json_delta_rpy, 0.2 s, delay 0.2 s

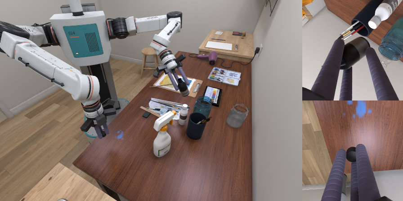R 718 28 92, 2 1 -100, 5 100 1, 22. L 674 421 224, 82 16 -55, -57 37 -74, 45. Camera 1165 123 614, -73 22 -65, 30 95 -2

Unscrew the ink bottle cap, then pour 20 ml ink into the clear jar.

{"right": {"position": {"x": 1.8, "y": -3.4, "z": -21.7}, "grip": 0.11}, "left": {"position": {"x": 13.6, "y": 41.3, "z": 10.7}, "rotation": {"roll": 4.7, "pitch": 5.0, "yaw": -2.2}, "grip": 0.30}}
